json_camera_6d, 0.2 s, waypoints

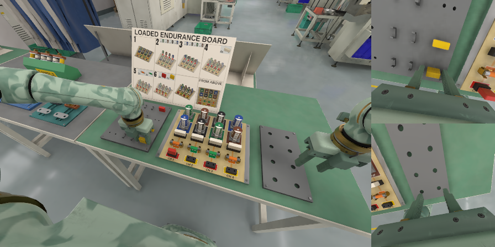R 374 124 409, 0 65 76, 95 23 -20, 49. L -177 67 564, 0 65 76, 95 23 -19, 43. Base. Head 17 50. Camera 495, 0 -65 -76
{"right": {"position": [0.374, 0.124, 0.409], "rotation": [0.299, -0.729, 0.616, 0.954, 0.225, -0.196], "gripper": 0.049}, "left": {"position": [-0.177, 0.067, 0.564], "rotation": [0.301, -0.725, 0.620, 0.954, 0.232, -0.192], "gripper": 0.043}, "base": [0.000, 0.000, 0.000], "head": [0.299, 0.867]}

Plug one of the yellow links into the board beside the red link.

{"right": {"position": [0.374, 0.124, 0.409], "rotation": [0.299, -0.729, 0.616, 0.954, 0.225, -0.196], "gripper": 0.049}, "left": {"position": [-0.176, 0.068, 0.564], "rotation": [0.301, -0.725, 0.619, 0.954, 0.232, -0.192], "gripper": 0.003}, "base": [0.000, 0.000, 0.000], "head": [0.298, 0.867]}
